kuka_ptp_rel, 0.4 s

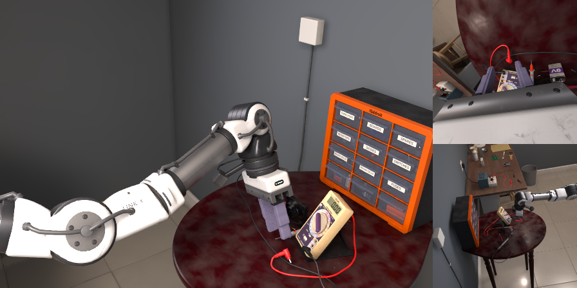R joints -29 63 -38 52 11 -105 17, 789 434 815, 33 -20 -92, -53 77 -35, 44. Torso joints 612. Camera 813 -228 1320, -20 87 -44, 97 22 1

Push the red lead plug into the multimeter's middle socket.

PTP_REL {A1 -3.03, A2 1.49, A3 2.77, A4 -9.53, A5 0.79, A6 3.16, A7 5.39}
GRIP(44.3)
